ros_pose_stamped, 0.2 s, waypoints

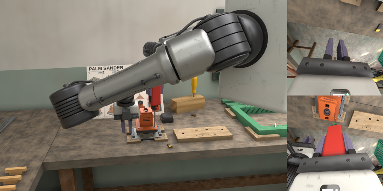R 482 -7 231, 1 0 -100, -30 -95 -1, 42. L 467 162 119, 0 0 -100, -60 -80 0, 15. Base. Camera -254 717 564, 70 -63 -32, -67 -74 -2
right_pose: {position: {x: 0.4821, y: -0.0070, z: 0.2309}, orientation: {x: -0.988, y: 0.154, z: -0.006, w: 0.002}}
right_gripper: {position: 0.0418}
left_pose: {position: {x: 0.4674, y: 0.1624, z: 0.1189}, orientation: {x: -0.949, y: 0.316, z: 0.001, w: 0.000}}
left_gripper: {position: 0.0147}
base: {forward: 0.0000, left: 0.0000, turn_left: 0.000}

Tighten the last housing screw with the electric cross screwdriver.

right_pose: {position: {x: 0.4819, y: -0.0072, z: 0.2347}, orientation: {x: -0.994, y: 0.108, z: -0.007, w: 0.000}}
right_gripper: {position: 0.0319}
left_pose: {position: {x: 0.4675, y: 0.1619, z: 0.1193}, orientation: {x: -0.949, y: 0.316, z: -0.004, w: 0.000}}
base: {forward: 0.0001, left: 0.0000, turn_left: -0.001}
